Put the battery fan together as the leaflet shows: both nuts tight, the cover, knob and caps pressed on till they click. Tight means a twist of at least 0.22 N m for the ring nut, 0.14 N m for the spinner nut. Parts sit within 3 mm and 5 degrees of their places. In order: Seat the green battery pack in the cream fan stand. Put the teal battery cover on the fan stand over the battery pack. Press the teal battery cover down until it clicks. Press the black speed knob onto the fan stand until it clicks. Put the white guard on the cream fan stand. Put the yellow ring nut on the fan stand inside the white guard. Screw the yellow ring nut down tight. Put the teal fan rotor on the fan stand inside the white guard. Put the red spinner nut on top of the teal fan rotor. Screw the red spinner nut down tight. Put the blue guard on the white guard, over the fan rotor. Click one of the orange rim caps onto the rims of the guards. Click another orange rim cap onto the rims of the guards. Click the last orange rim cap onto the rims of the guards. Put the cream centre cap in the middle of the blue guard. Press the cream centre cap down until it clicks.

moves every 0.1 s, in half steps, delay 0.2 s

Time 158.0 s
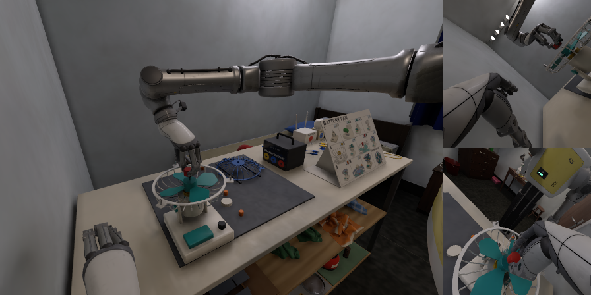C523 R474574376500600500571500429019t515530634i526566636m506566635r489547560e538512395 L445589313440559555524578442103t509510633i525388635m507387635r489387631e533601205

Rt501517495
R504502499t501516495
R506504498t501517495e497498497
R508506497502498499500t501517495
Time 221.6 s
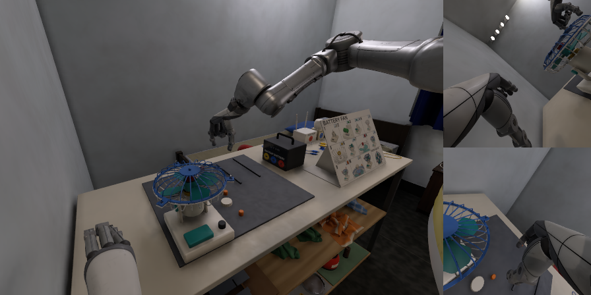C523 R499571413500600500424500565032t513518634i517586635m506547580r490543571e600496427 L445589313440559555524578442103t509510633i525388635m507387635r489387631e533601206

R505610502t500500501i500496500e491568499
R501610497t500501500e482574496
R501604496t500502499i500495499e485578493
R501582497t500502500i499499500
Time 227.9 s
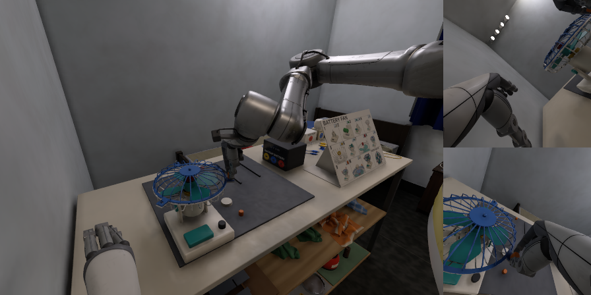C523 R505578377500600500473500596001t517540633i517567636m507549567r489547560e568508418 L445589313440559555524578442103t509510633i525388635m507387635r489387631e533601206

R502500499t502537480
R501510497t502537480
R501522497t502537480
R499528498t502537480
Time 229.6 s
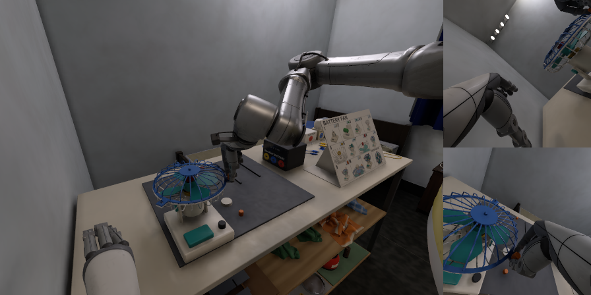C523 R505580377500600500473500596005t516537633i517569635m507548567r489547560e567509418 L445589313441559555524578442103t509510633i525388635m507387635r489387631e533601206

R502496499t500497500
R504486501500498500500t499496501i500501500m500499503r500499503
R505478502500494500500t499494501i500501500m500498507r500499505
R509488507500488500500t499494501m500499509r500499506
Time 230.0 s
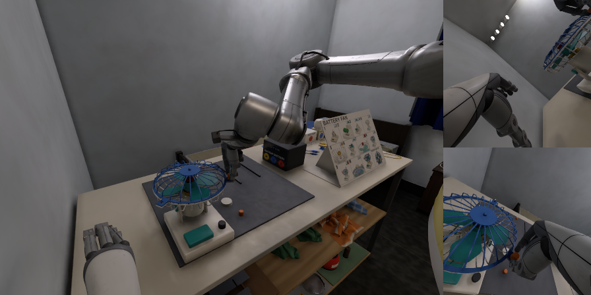C523 R505578377500600500472500596010t516535633i516573635m507548568r489547561e568508418 L445589313440559555524578442103t509510633i525388635m507387635r489387631e533601206

R515508512500482500500t499496501i500500501r500499506
R524530519500472500500i500499501m500500502r500498505
R528544526501462502500m500500502r500498504e566512525 Le496500501
R531554527501458502500m500500502
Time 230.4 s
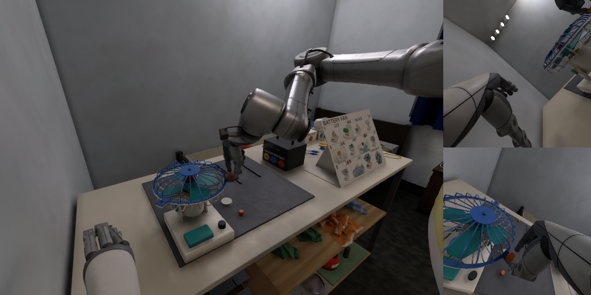C523 R507579379500600500459500591015t515529634i516574636m507547576r489545569e575508421 L445589313441559555524578442103t509510633i525388635m507387635r489387631e533601206

R529558528500460500500m500500502
R525568523500466500500m500500502
R519578519498474501500
R513586512499482503500m500501502e528548501
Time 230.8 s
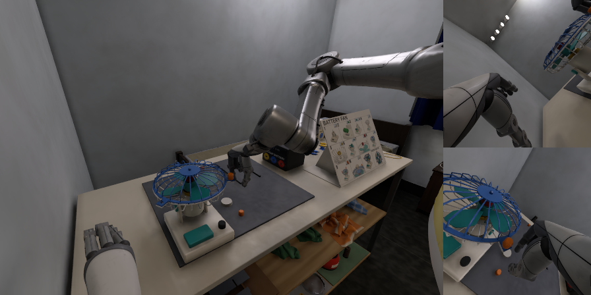C523 R512590385500600501437500578015t515529634i517573636m507546578r489543571e586511425 L445589313440559555524578442103t509510633i525388635m507387635r489387631e533601205

R508588506499488503500e511548496
R504570501e504546494
R504546499
R502524499
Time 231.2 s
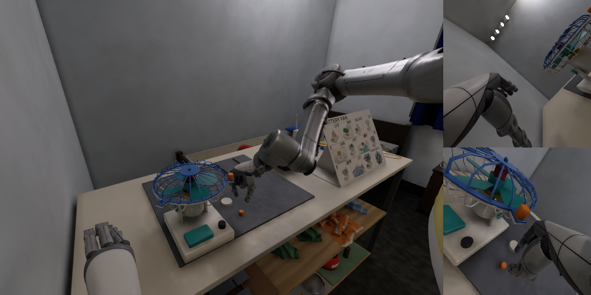C523 R515608387500600500428500569015t515529634i517573636m507547580r489543571e592520425 L445589313440559555524578442103t509510633i525388635m507387635r489387631e533601206

hold
R501500497
hold
R501500497
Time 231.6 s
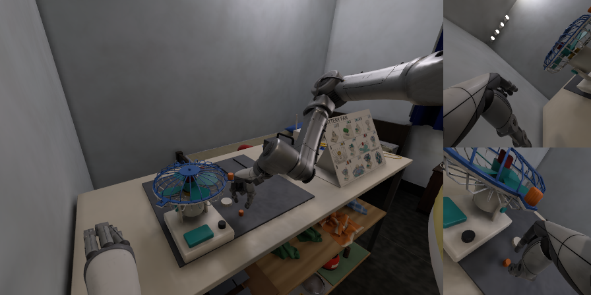C523 R515612387499600500428500569015t515529634i517573636m507547580r489543571e593525425 L445589313440559555524578442103t509510633i525388635m507387635r489387631e533601206

R502514499
R500530500502500499500
R500536500
R501532497
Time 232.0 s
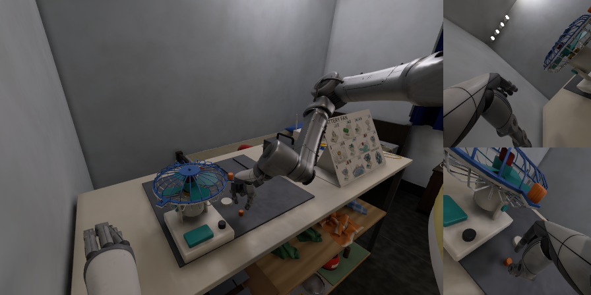C523 R515616387500600500428500569015t515529634i517573636m507547580r489543571e593528424 L445589313440559555524578442103t509510633i525388635m507387635r489387631e533601206

R501524497e495510498
R502516499500500500500
R502508499
R501502497
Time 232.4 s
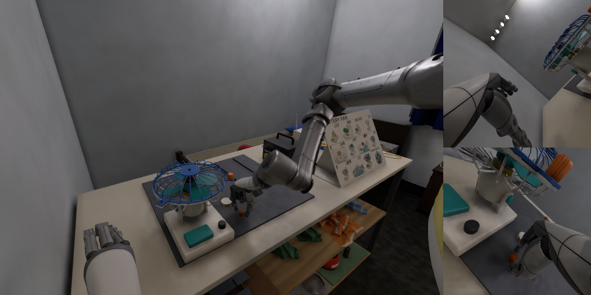C523 R515621387500600500428500569015t515529634i517573636m507547580r489543571e592531423 L445589313440559555524578442103t509510633i525388635m507387635r489387631e533601206

hold
Rt500501500i499497500
Rt501504500i500494500
Ri500494500
Rt501504500i501493499
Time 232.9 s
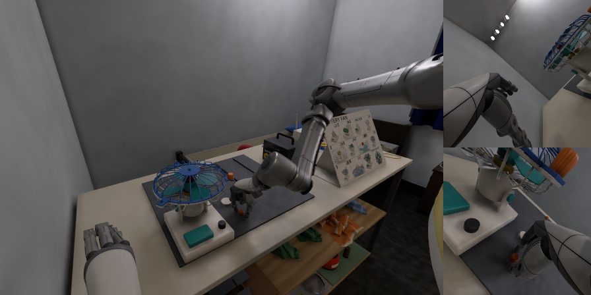C523 R515622387500600500428500569015t515529634i516573636m507547580r489543571e592532423 L445589313440559555524578442103t509510633i525388635m507387635r489387631e533601206

Rt501503500i501494500
Rt501503500i501495500
Rt500507498i501493497m500500499
Rt502525491i504476489m500500497r500500498
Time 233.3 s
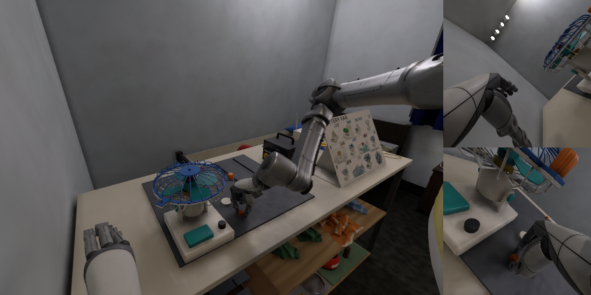C523 R515622387500600500428500569007t516533634i517565636m507547581r489543571e592532423 L445589313440559555524578442103t509510633i525388635m507387635r489387631e533601206

Rt505540480i508463478m500500496r500500497
Rt506544476i508460474r500500497
R502494499t506543477i508458474m500500497r500500497
R502468499t506542477m500500497r500500497
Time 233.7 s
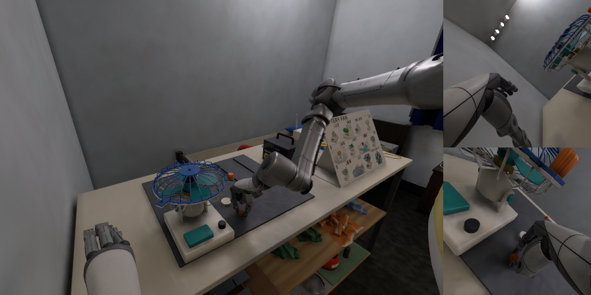C523 R515622387500600500428500569003t516536633i518563635m507548577r489543569e592532423 L445589313440559555524578442103t509510633i525388635m507387635r489387631e533601206

R501438497t505542477i509457473m500500497r500500497
R499412498t505541478m500500497r500501497e505442513
R501400497t505541478m500500497r500501497e503424514
R500392500t505541478m500500497r500501497e504418511
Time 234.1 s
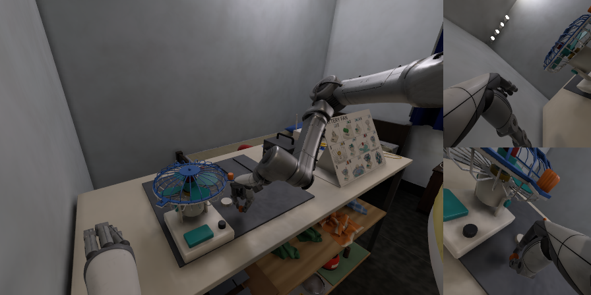C523 R515615387500600500428500569002t516537633i517564635m507548574r489544565e593528424 L445589313440559555524578442103t509510633i525388635m507387635r489387631e533601206

R500390500t505541478m500500497e507420508
R499390496t505541478m500500497r500501498e506420506
R495390493t505541478m500501497e502422499
R483398487t505541478r500502499e490428497
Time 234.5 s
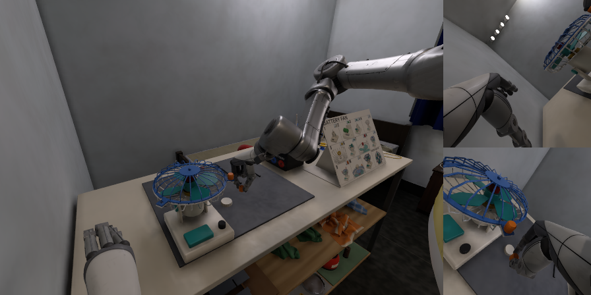C523 R514594387500600500428500569002t516537633i517564635m507548570r489545562e594512426 L445589313440559555524578442103t509510633i525388635m507387635r489387631e533601206

R469410477t505541478e469438490
R449428465t505541478e441450483
R433448454t505541478e420464477
R421470445t505541478e405482470
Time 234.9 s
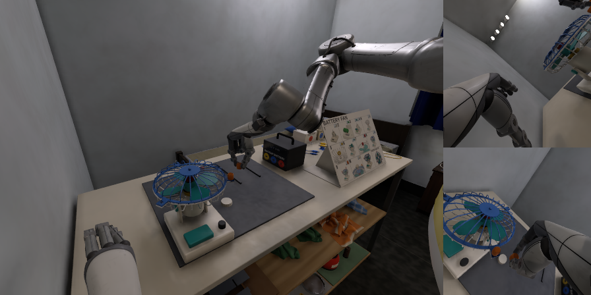C523 R510570384500600500428500569002t516537633i517564635m507549567r489547560e588494425 L445589313440559555524578442103t509510633i525388635m507387635r489387631e533601206

R415488441t505541478e398496462
R412496438t505541478e398506457
R412500438t505541478e402506452
R413502440t505541478
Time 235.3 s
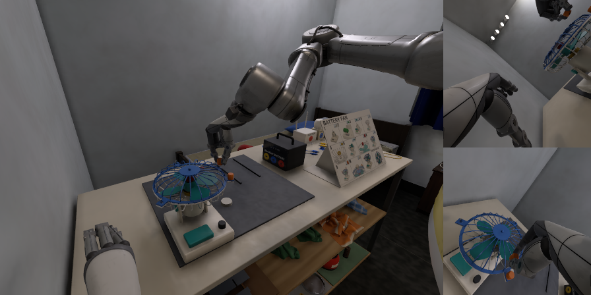C523 R495565374501600500428500569002t516537633i517564635m507549567r489547560e573492419 L445589313440559554524578442103t509510633i525388635m507387635r489387631e533601206

R413502440t505541478
R415502439t505541478
R421506445t505541478e427510439
R436514457t505541478
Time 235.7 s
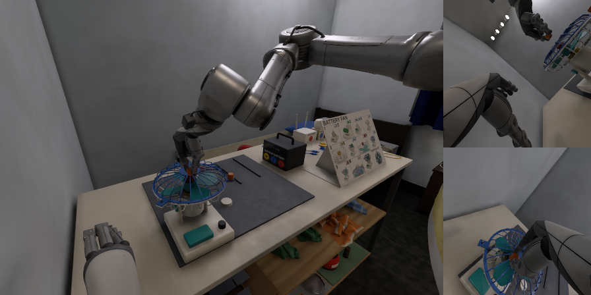C523 R475566361501600500428501569002t516537633i517564635m507549567r489547560e552493407 L445589313440559555524578442103t509510633i525388635m507387635r489387631e533601206

R456524471t505541478
R478534485t505541478
R492536494t505541478i509456472
R500524500t505541478
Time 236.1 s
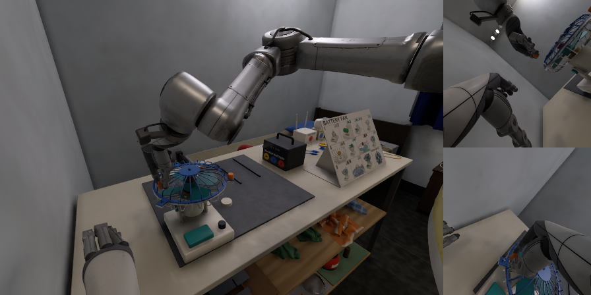C523 R461569351501600500428501570002t516537633i517564635m507549567r489547560e540497396 L445589312440559555524578442103t509510633i525388635m507387635r489387631e533601206

Rt505541478
Rt505541478
Rt505541478
Rt505541478
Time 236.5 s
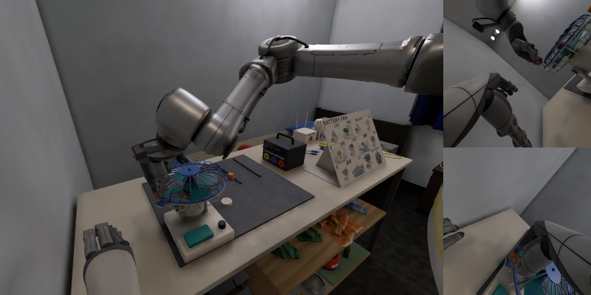C523 R459574350500600500428500569002t516537633i518564635m507549567r489547560e538501395 L445589313440559555524578442103t509510633i525388635m507387635r489387631e533601206

Rt505541478
R505498502t505541478
Rt505541478
Rt505541478
Rt505541478i509456472
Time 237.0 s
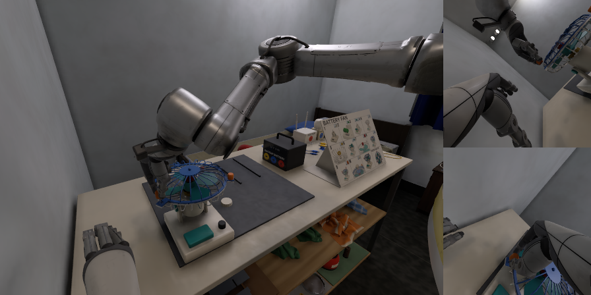C523 R460574350500600500428500569002t516537633i518564635m507549567r489547560e538501395 L445589313440559555524578442103t509510633i525388635m507387635r489387631e533601205

Rt505541478
Rt505541478
R505500502t505541478
R505504502500498500500t505540478
R505508502t505540478
R505510502t505540478
R503510501t505540479
